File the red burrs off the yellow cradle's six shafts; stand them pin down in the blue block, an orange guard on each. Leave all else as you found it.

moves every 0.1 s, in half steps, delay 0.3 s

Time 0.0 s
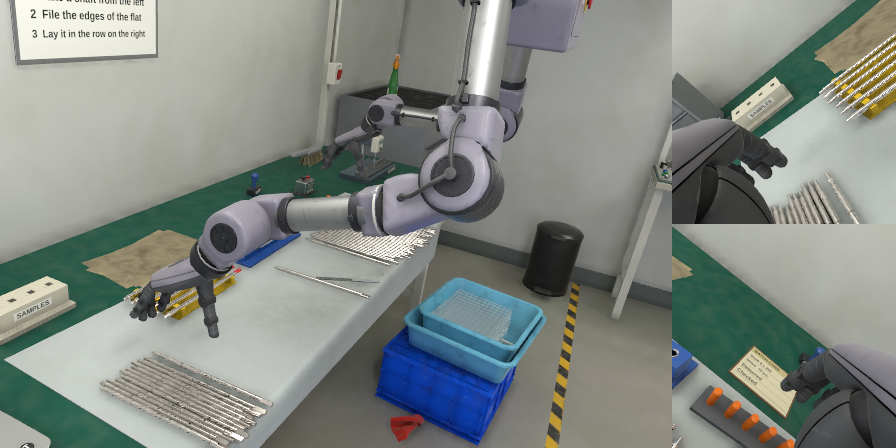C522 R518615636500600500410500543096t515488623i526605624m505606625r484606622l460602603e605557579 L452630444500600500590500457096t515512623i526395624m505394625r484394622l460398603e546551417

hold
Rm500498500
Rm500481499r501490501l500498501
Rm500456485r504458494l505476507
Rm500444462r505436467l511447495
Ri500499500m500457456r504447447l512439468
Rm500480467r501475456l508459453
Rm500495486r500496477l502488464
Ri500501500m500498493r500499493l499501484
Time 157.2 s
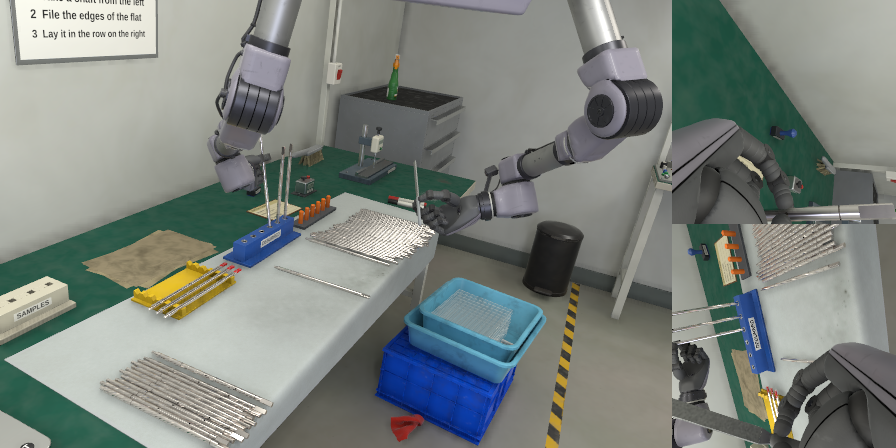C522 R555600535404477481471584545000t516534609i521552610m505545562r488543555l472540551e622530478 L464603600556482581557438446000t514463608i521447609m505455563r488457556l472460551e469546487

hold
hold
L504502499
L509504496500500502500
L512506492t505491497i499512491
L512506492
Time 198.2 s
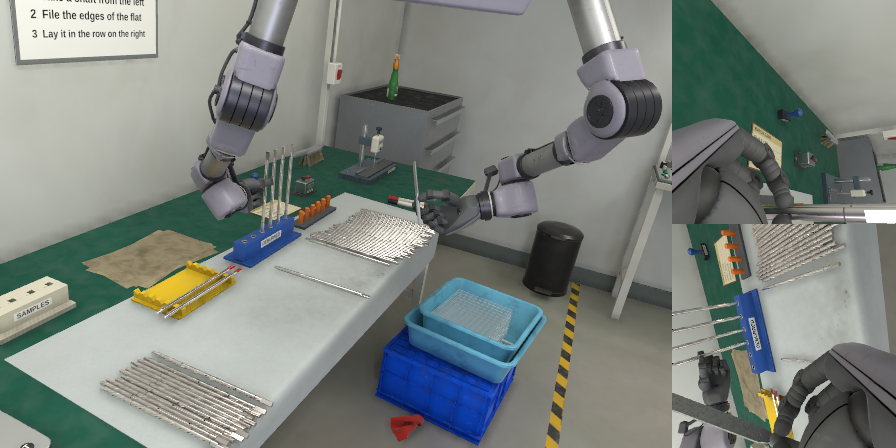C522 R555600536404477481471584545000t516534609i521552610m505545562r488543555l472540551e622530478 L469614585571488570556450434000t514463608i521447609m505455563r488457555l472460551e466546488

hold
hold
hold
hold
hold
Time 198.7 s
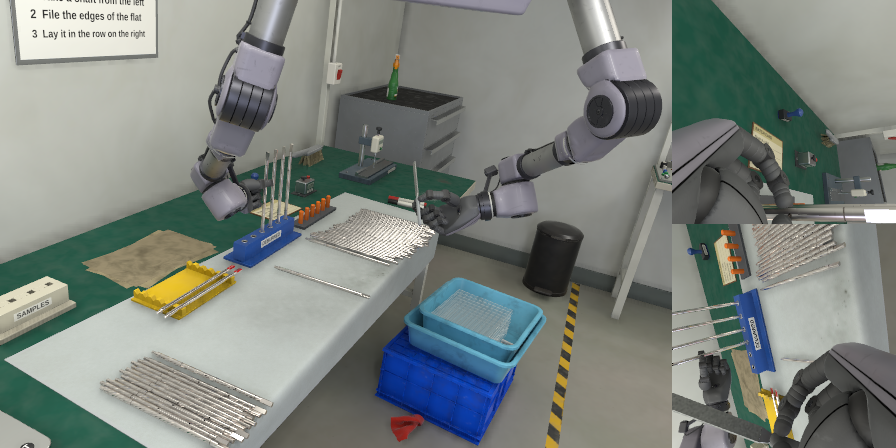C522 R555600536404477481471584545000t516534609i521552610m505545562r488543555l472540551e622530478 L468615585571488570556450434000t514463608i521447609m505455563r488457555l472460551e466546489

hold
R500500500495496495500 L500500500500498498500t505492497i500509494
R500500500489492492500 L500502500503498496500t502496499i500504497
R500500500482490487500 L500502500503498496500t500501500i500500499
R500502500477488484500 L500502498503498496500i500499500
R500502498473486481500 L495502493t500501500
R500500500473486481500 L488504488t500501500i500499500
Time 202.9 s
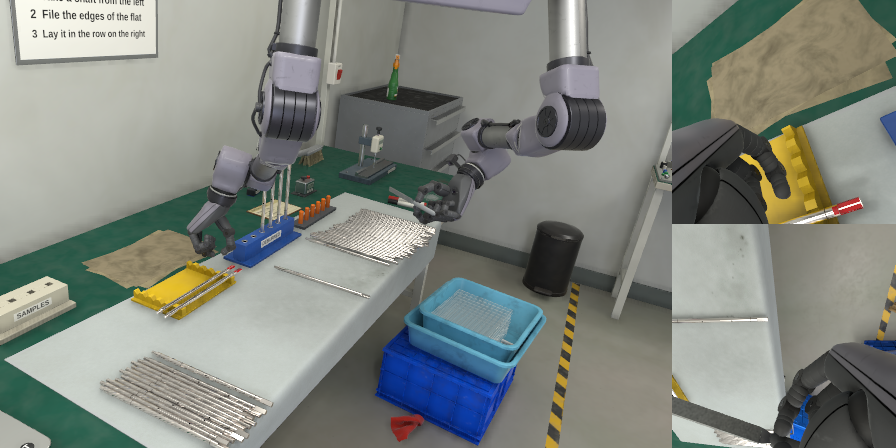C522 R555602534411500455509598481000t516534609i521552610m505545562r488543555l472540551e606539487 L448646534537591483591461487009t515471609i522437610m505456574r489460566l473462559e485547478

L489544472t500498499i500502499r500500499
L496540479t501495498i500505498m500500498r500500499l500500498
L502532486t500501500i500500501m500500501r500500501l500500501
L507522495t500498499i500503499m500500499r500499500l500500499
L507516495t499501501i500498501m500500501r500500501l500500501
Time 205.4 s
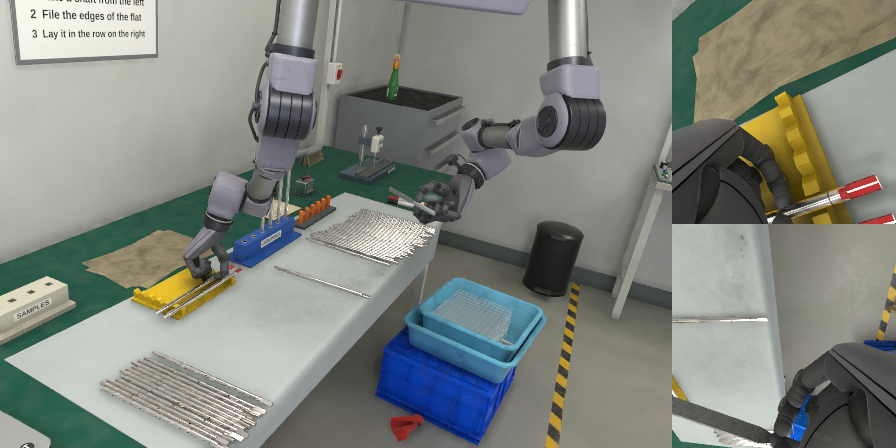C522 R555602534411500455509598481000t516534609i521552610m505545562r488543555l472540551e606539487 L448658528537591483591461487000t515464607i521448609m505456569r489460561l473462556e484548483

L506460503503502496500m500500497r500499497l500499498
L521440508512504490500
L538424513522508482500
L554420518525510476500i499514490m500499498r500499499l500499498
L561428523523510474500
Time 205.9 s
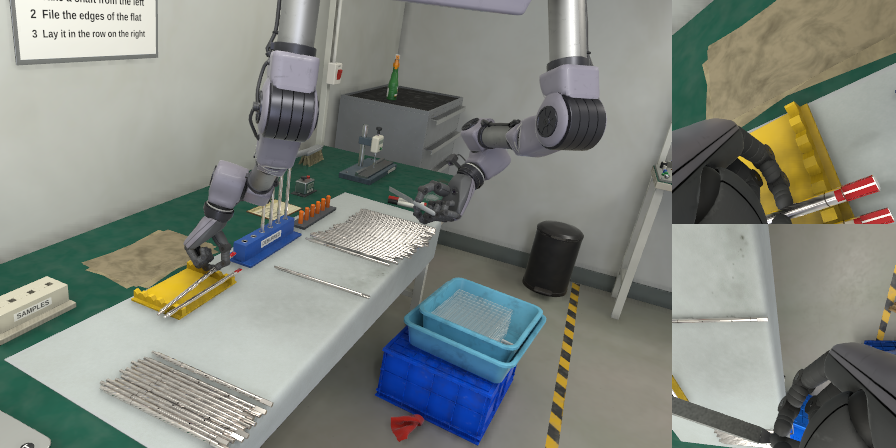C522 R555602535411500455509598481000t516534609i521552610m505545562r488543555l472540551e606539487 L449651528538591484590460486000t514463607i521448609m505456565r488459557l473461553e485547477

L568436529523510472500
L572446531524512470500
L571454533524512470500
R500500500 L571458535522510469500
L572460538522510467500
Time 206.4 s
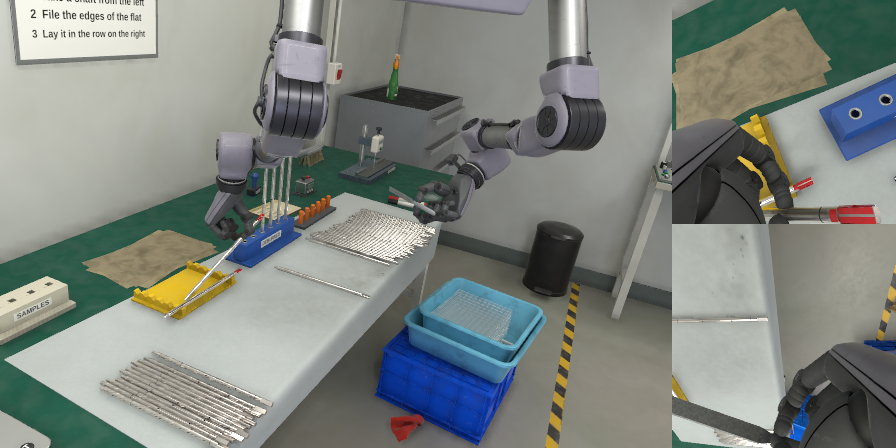C522 R555602534411500455509598481000t516534609i521552610m505545562r488543555l472540551e606539487 L464632534556583499578447469000t512463607i521448609m505455563r488458556l472460551e488541462

L574464538522510467500
L572466539524510470500
L572468541524510470500t508486492i499514490r500499500l500499500
L569470543524510470500
Rt502512494i499489491 L567472543524510470500
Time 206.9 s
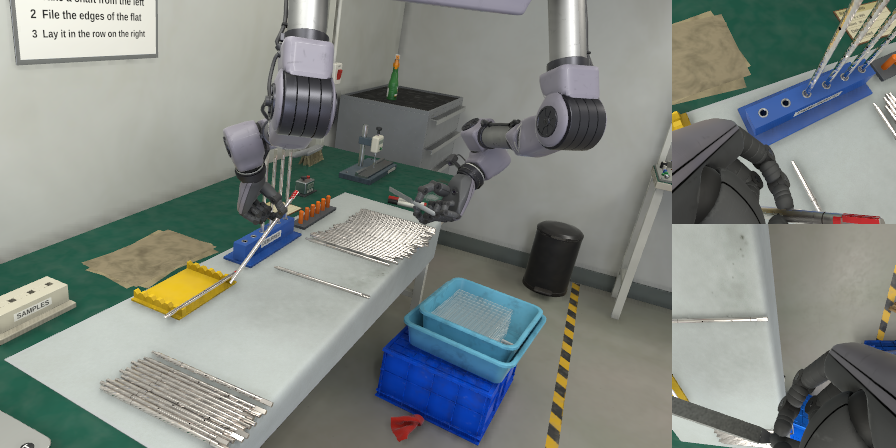C522 R555602534411500455509598481000t516534609i521552610m505545562r488543555l472540551e606539487 L484621544576565507559436450000t512462607i521448609m505455563r488458556l472460551e492540459

L567474543523508472500
L567474543523508472500
L567476543523508472500
L566476542526508470500
L564480542525508472500
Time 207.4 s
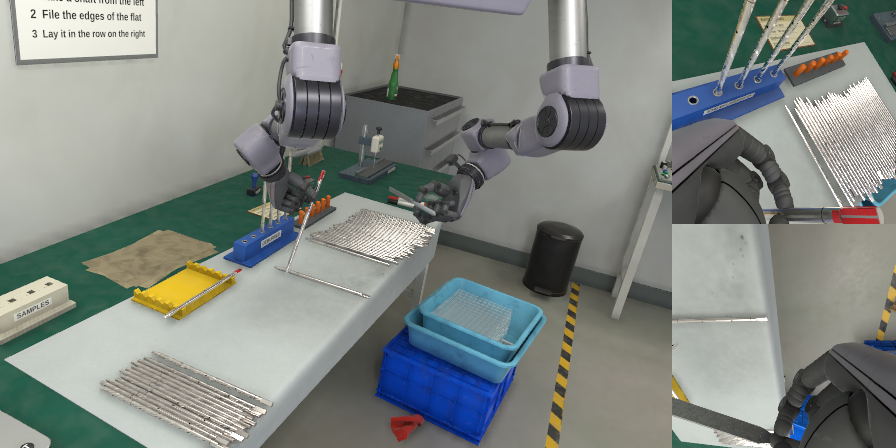C522 R555602534411500455509598481000t515534609i521552610m505545562r488543555l472540551e606539487 L502612555590542511538437432000t512463607i521448609m505455563r488457556l472459551e495541462

L566482542525506472500
L566488538525506472500
L567496532525506472500
L568506527525508474500
L567516520523508476500
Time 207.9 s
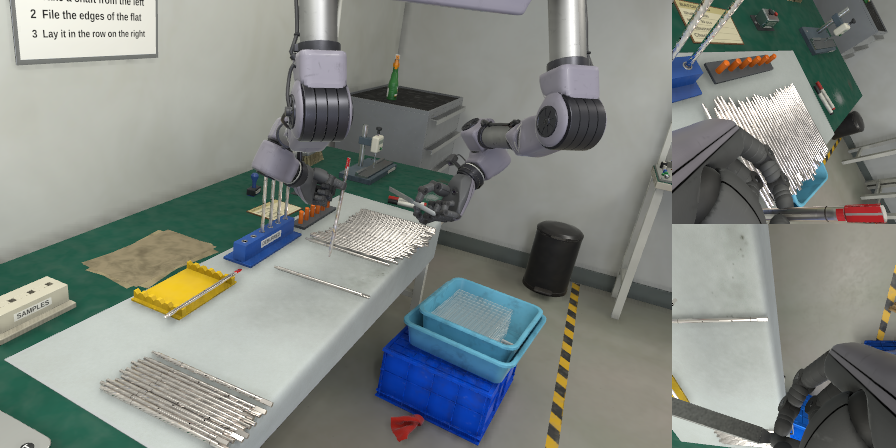C522 R555602534411500455509598481000t515534609i521552610m505545562r488543555l472540551e606539487 L519605565598515511518447417000t513463607i521448609m505455563r488457556l472459551e498544471

L561524509520506479500
L551528499517504485500
L536528494512502490500
L521526498505502495500
L508522499502502498500
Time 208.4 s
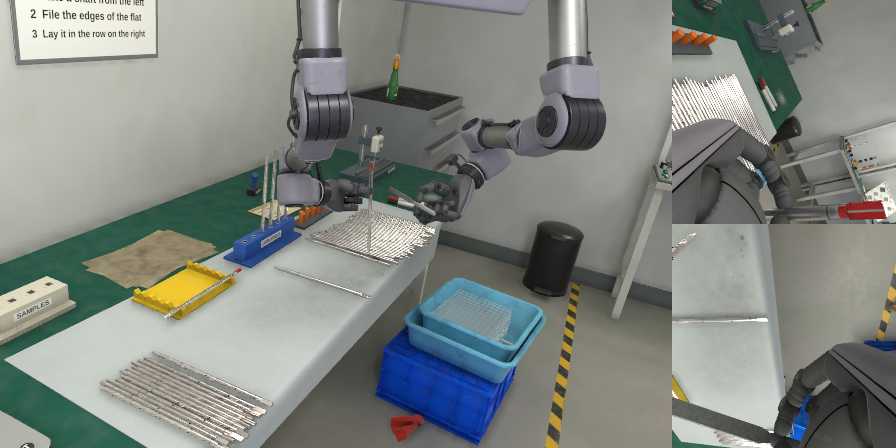C522 R555602535411500455509598481000t515534609i521552610m505545562r488543555l472540551e606539487 L536607570600492506503464407000t513463607i521448609m505455563r488457556l472459551e499547485

L502516500t507485492
L498508500500500500500
L500502498
hold
hold
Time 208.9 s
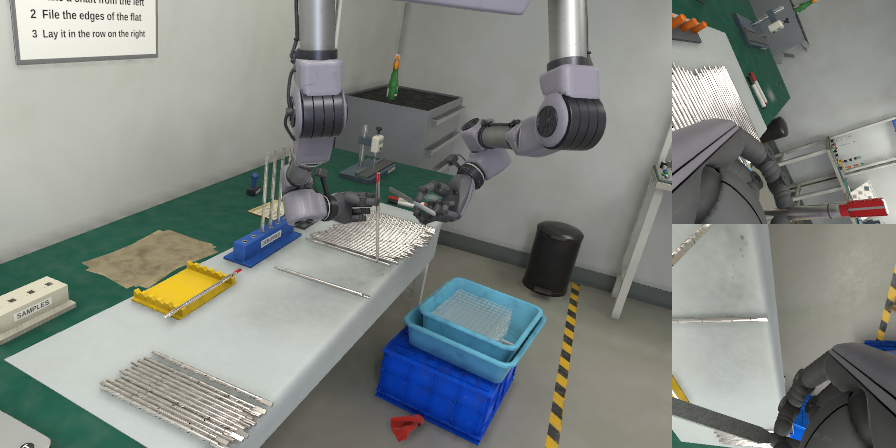C522 R555602534411500455509598481000t515534609i521552610m505545562r488543555l472540551e606539487 L540612569599488504500468405000t514463607i521448609m505455563r488457556l472459551e497548494

R489498514498500498500t502514493i499487491 L500502500500506502500
R476494532497498495500t503517491i499484488 L500504502499514504500
R459492556497496495500 L497506504499522504500
R451494568 L499510506499526506500
R453496567 L500514502499522506500
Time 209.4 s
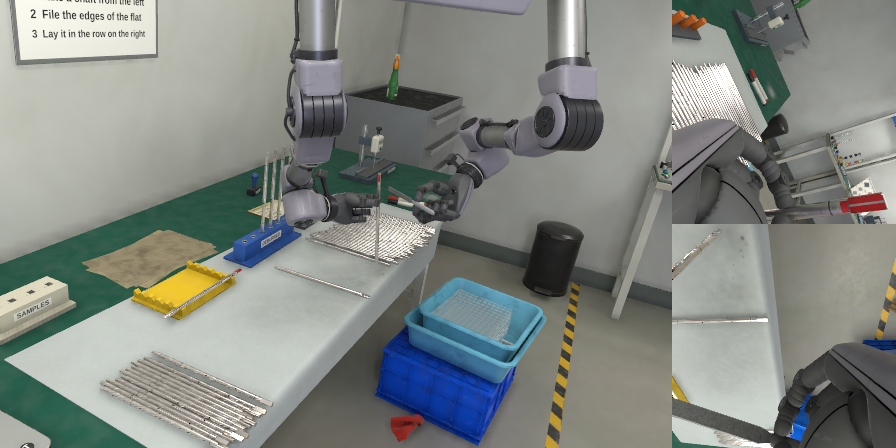C522 R554602536411500455511597480000t515534609i521552610m505545562r488543555l472540551e605540488 L540613568599489502498467406000t514463607i521448609m505455563r488457556l472459551e497548494

R462498552 L502516500499516504500
R476500534 L500516498
R484500521 L500514500
R492500511 L500510500
hold
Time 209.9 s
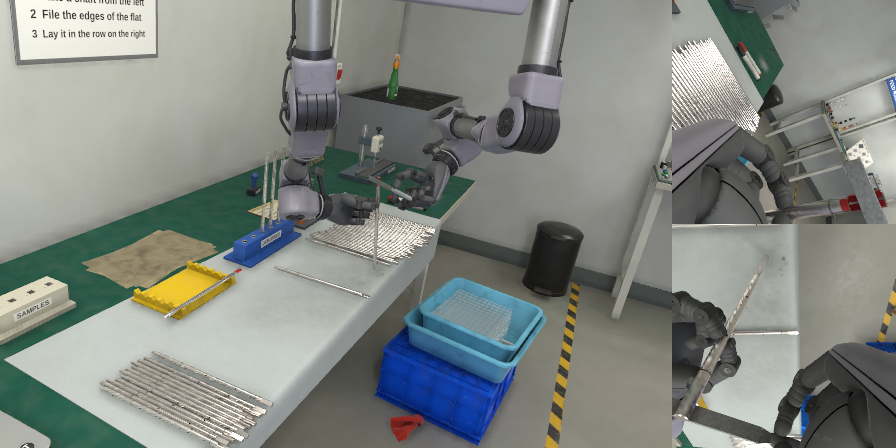C522 R543600551412501453512597479000t515534609i521552610m505545562r488543555l472540551e593545500 L540616568598492484482466407000t514463607i521448609m505455563r488457556l472459551e494548505

hold
hold
L501506496498500500500
R502500498
hold
hold
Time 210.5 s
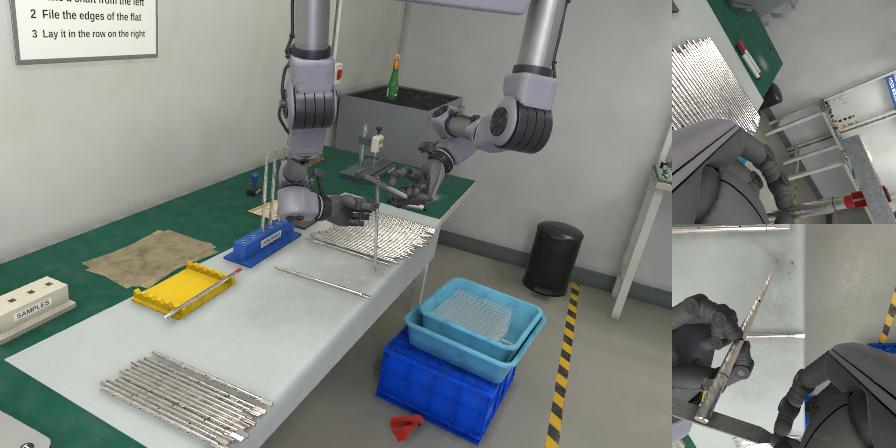C522 R542601553412501453512597479000t515534609i521552610m505545562r488543555l472540551e591546503 L540617569598493484482467407000t516464608i521448609m505455563r488457556l472459551e493548508

hold
R498496514498492500500
R495494528496486497500
R496494536 L498506498
R504496523500496500500
R521498494500498500500
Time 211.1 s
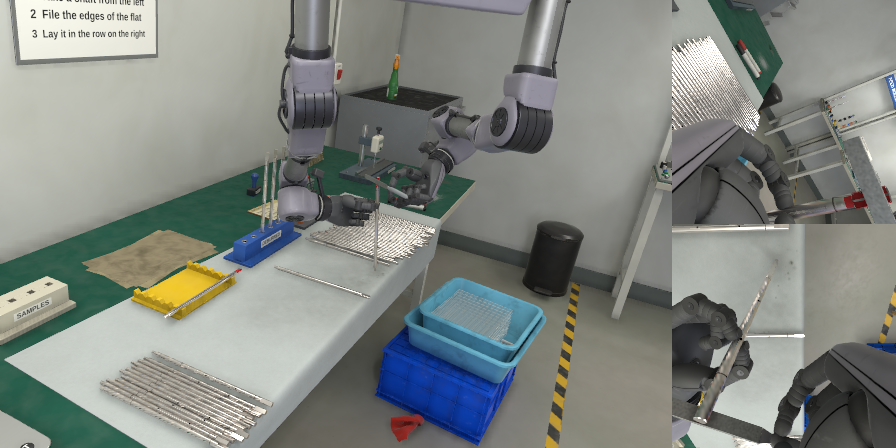C522 R542600553413501452513597479000t515534609i521552610m505545562r488543555l472540551e591546504 L540617569598492484482467408000t516464608i521448609m505455563r488457556l472459551e493548508

R536496468
R547498452
R544498459
R510498492
R475502526
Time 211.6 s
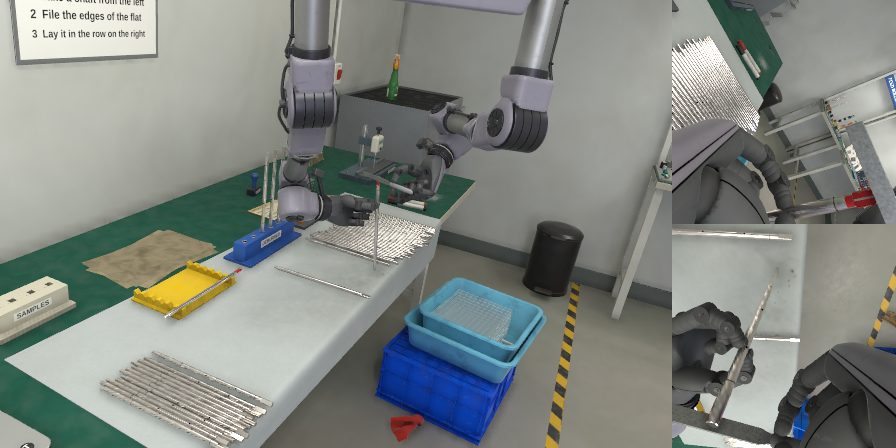C522 R545599555415501447515597479000t515534609i521552610m505545562r488543555l472540551e593547508 L540617569598492484482467407000t517464608i521448609m505455563r488457556l472459551e493548508

R453502546
R460502544
R492500509
R527498472
R547498452
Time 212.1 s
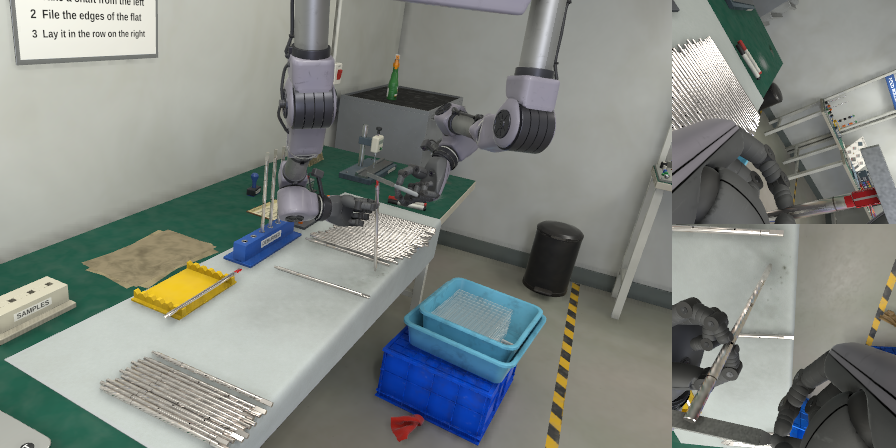C522 R545599556415501447515597479000t514534609i521552610m505545562r488543555l472540551e593547508 L540617569598492484482467407000t517464608i521448609m505455563r488457556l472459551e493548509

R544500457
R510504492497502504500
R477512526495502505500
R457514547495500505500
R460514542495500503500t505516491i499485489
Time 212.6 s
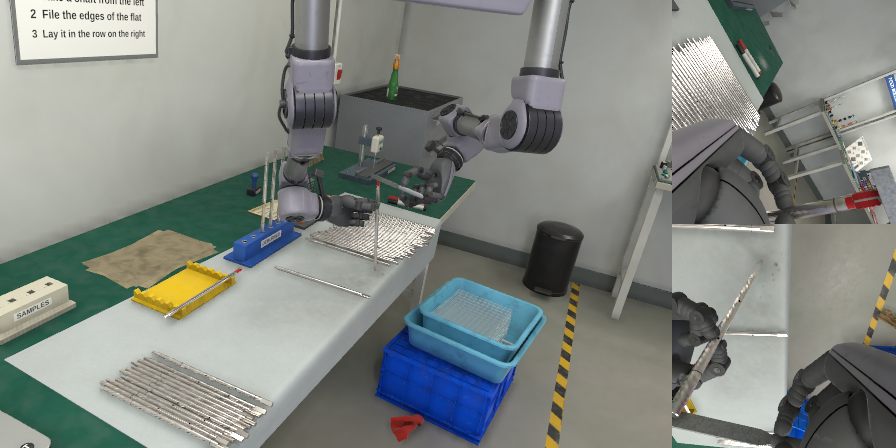C522 R550599551415502447515597479000t514534609i521552610m505545562r488543555l472540551e597546504 L540617569598492484482467407000t517464608i521448609m505455563r488457556l472459551e493548508

R493508507498500502500t505517490i499484488
R527502474t505516492i499486490
R549498454t505517491i499485489
R544498459
R510500492
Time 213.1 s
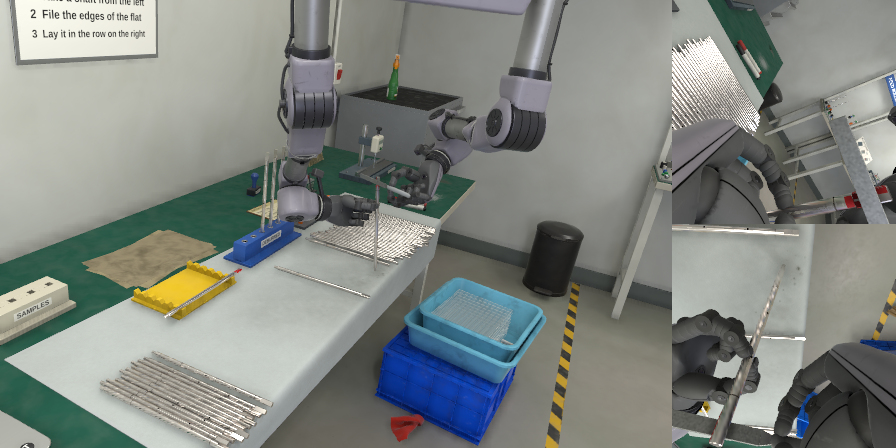C522 R543602558415496447511596475000t515534609i521552610m505545562r488543555l472540551e592548513 L540617569598492484482467407000t517464608i521448609m505455563r488457556l472459551e493548508

R475502524
R453502546i499484488
R460502542
R492500511 Lt503484492
R527498472
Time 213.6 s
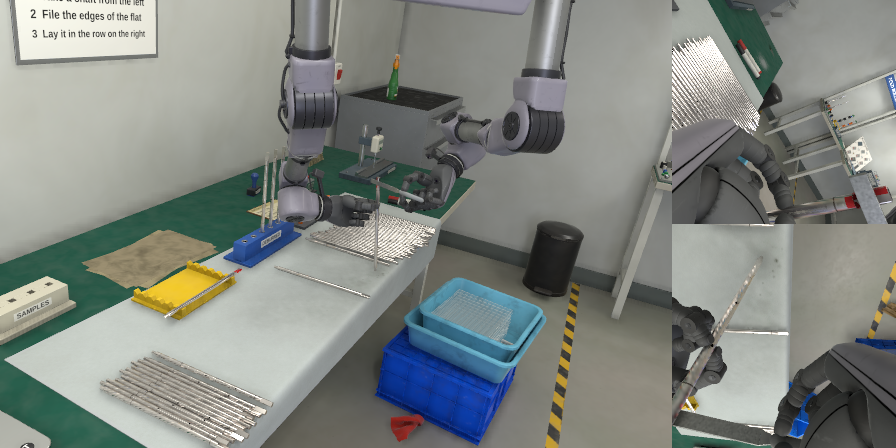C522 R548602553415496447511596475000t515534609i521552610m505545562r488543555l472540551e597547508 L540617569598492484482467407000t517464608i521448609m505455563r488457556l472459551e493548509

R547498452
R543498453498502502500
R512504468492506511500
R484512479486510520500
R486514489486514520500
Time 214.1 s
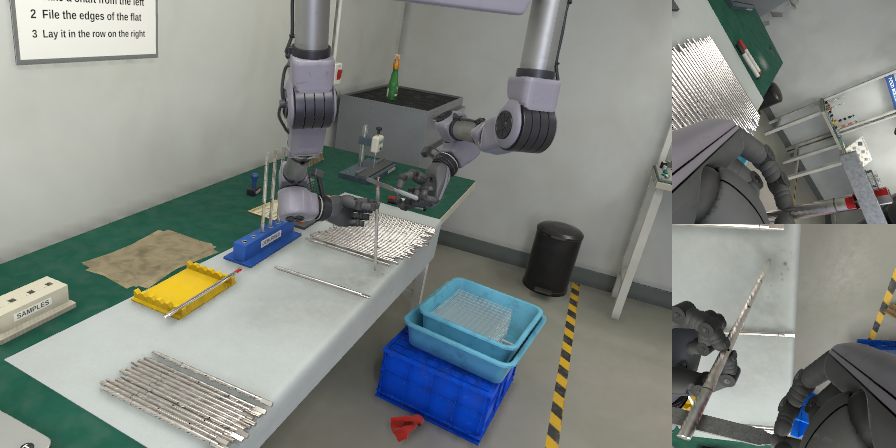C522 R548602553415497447512596475000t515534609i521552610m505545562r488543555l472540551e597547508 L540617569598492484482467408000t516464608i521448609m505455563r488457556l472459551e493548508

R502512498489514514500 L501506496
R497508516495510507500
R475504538497504504500
R461502550
R466502543
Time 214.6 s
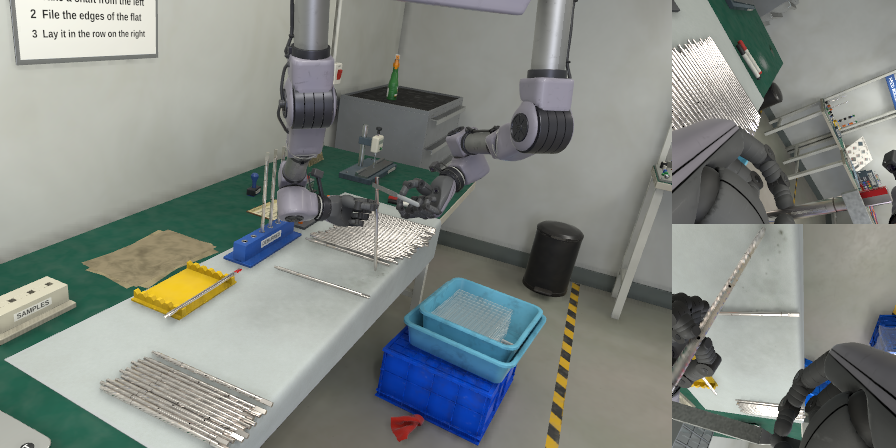C522 R548603548412481456497594466000t515534609i521552610m505545562r488543555l472540551e603546507 L540617569598492484482467408000t516464608i521448609m505455563r488457556l472459551e493548508

R492500509
R523498474
R541498451
R537500454
R508500489
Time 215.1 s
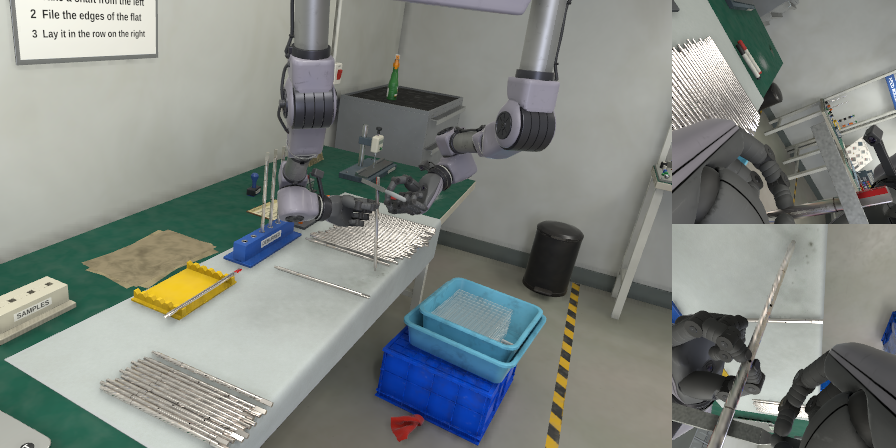C522 R542604557412479457494594465000t515534609i521552610m505545562r488543555l472540551e598548515 L540617569598492484482467407000t516464608i521448609m505455563r488457556l472459551e493548509

R479502527
R462502550
R466500545 Lt502484492
R494500509
R523500472
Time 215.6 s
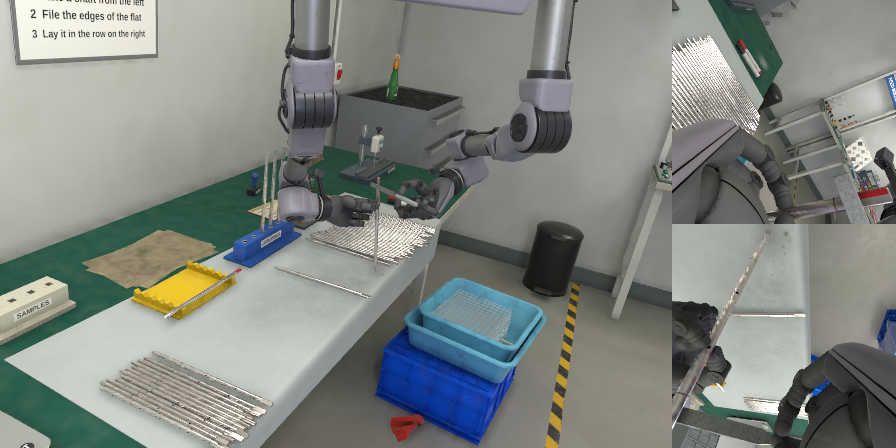C522 R546604552412479458495594465000t515534609i521552610m505545562r488543555l472540551e601547510 L540617569598492484482467407000t516464608i521448609m505455563r488457556l472459551e493548509

R540500448
R535498451
R504498476
R476496500502500498500
R464484518508500491500
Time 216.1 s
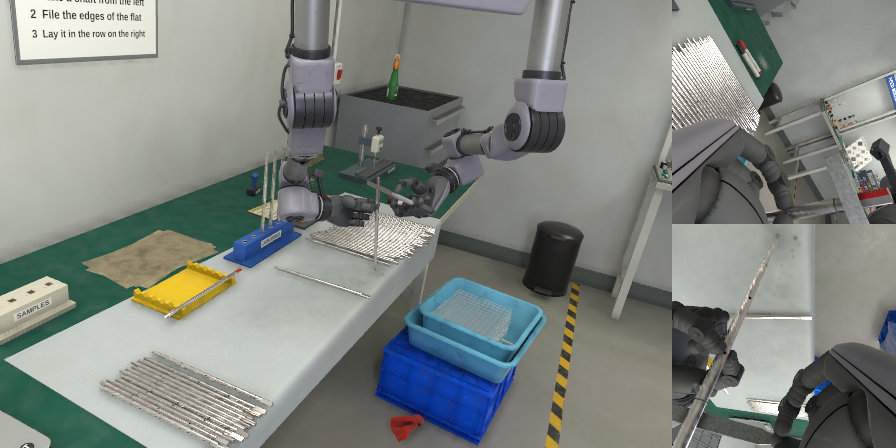C522 R546604552412479457495594465000t515534609i521552610m505545562r488543555l472540551e601547510 L540617569598492484482467408000t515464608i521448609m505455563r488457556l472459551e493548509

R472470521514500480500
R480462521519502475500
R480464519518502477500
R487476514511502486500t505518490
hold
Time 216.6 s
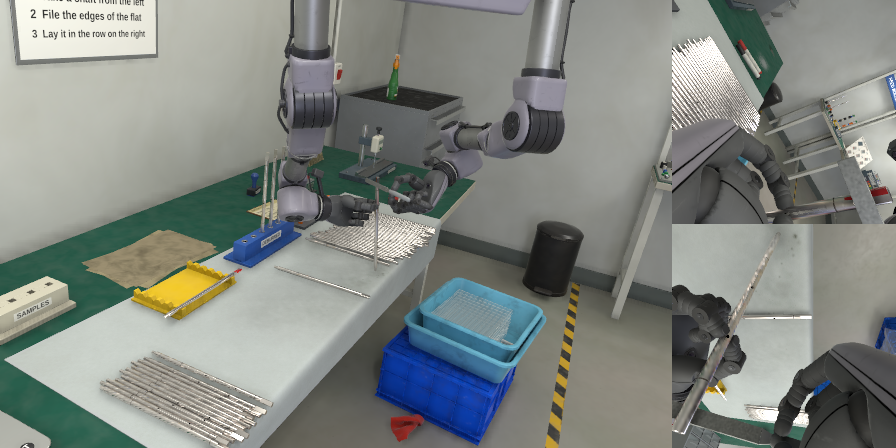C522 R542601552411488457502596470000t515534609i521552610m505545562r488543555l472540551e597547505 L540617569598492484482467408000t515464608i521448609m505455563r488457556l472459551e493548509

R502500500500500500500
hold
R500500498500500502500
R503500492499504508500 L503506492502488500500
R507502485497510516500 L506506487504474501500
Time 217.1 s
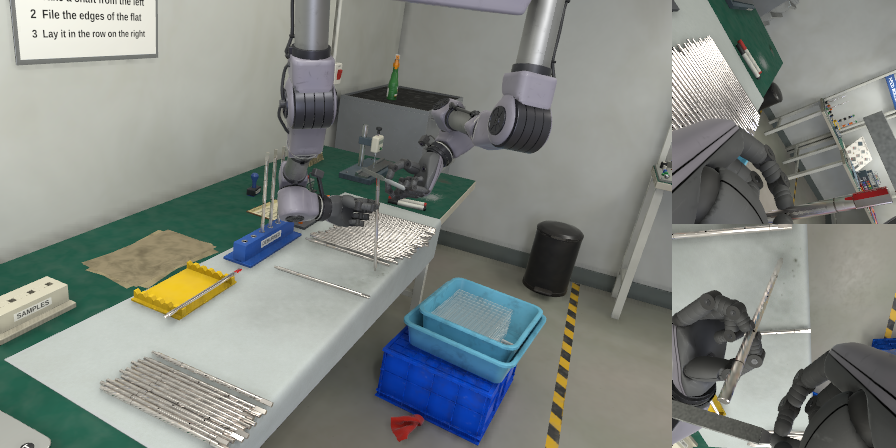C522 R540596554410502457512597478000t515534609i521552610m505545562r488543555l472540551e590545501 L540617569598492484482467408000t515464608i521448609m505455563r488457556l472459551e493548509

R512504478494512519500 L509506481504468501500
R512504480494512521500 L509506483504468503500
R509502483496512522500 L506506487504466503500
R509502481496514522500 L509506485504466501500
R508504479494512521500 L509506485504466501500
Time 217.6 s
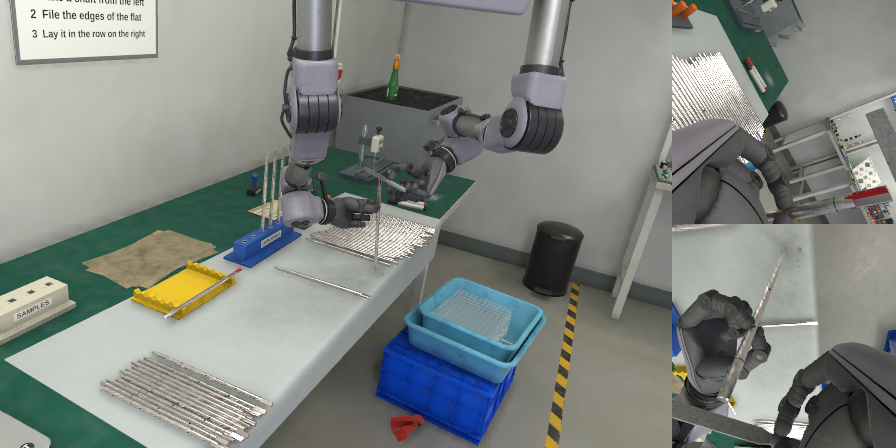C522 R541596552408492462502597476000t515534609i521552610m505545562r488543555l472540551e596545499 L541617568600493497495469405000t515464608i521448609m505455563r488457556l472459551e495548500

R507502483494512519500 L508506489504468501500
R506502491498508512500 L506506491502480500500
hold
R500500502
hold
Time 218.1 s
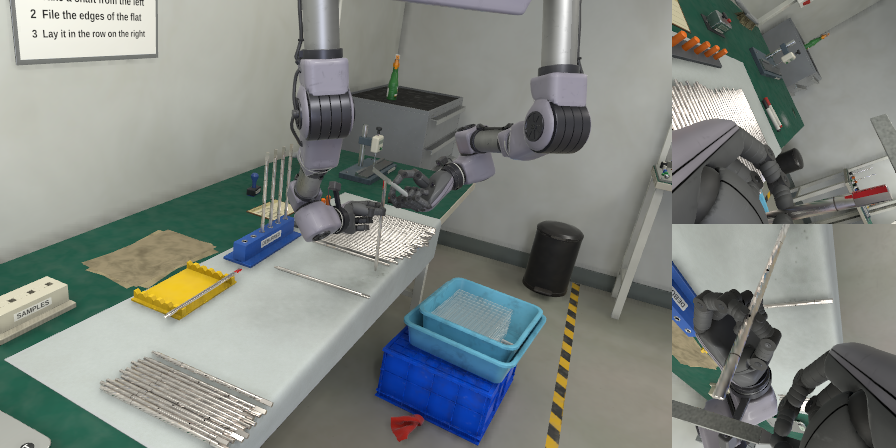C522 R543596548408473473481594473000t515534609i521552610m505545562r488543555l472540551e606543496 L543617567597494525522473406000t515464608i521448609m505455563r488457556l472459551e500547489

hold
hold
R502518500
R504536501502500500500
R506546503504498501500
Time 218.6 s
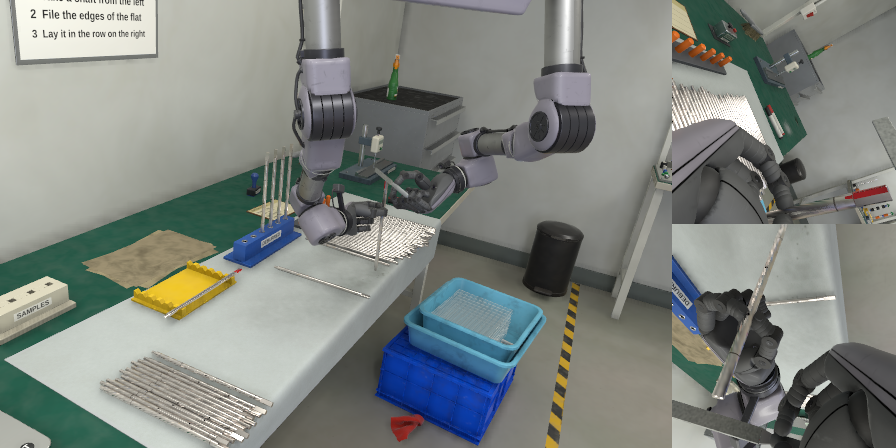C522 R543596548408472474479594473000t515534609i521552610m505545562r488543555l472540551e607543496 L543617567596494528525473407000t515464608i521448609m505455563r488457556l472459551e501547488

R506542503
R506528511502500498500 L498508498
R506512513
R511504494
R518504469
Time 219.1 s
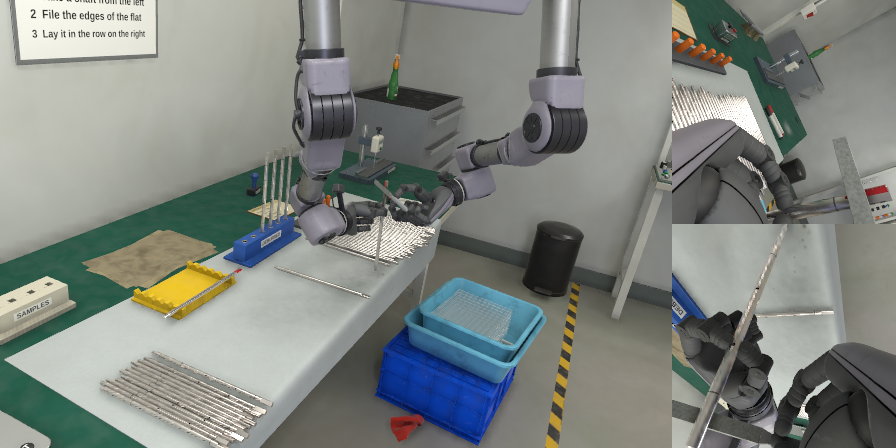C522 R544605548408471473478594475000t515534609i521552610m505545562r488543555l472540551e606545501 L543617567596494528525473407000t515464608i521448609m505455563r488457556l472459551e501547488

R525504454 L499506496
R521504461
R505500493
R487498524 L498506498
R478496545
